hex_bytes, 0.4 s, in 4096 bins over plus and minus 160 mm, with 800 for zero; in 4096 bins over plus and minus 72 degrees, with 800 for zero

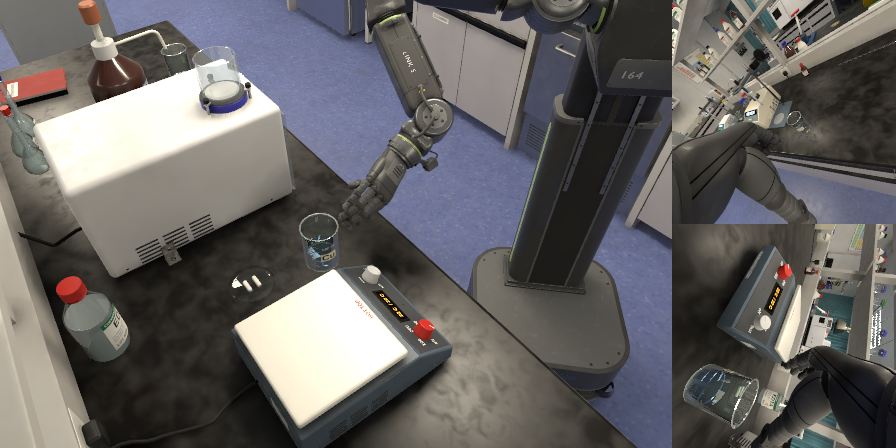R -5 638 666, -83 56 6, -7 0 -100, 81, tips 13 -10 103, 18 89 104, 3 90 105, -10 90 102, -24 88 86. L 474 497 363, 0 100 0, 18 0 98, 81, tips 13 10 103, 18 -89 104, 3 -90 105, -11 -90 102, -24 -88 86. Camera 789, -4 72 69, 100 5 0

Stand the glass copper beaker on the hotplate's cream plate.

86680D88B7FC7AE7F6000800800800800800800800800800800800800800800800800800800800800800000800800800800800800800800800800800800800800800
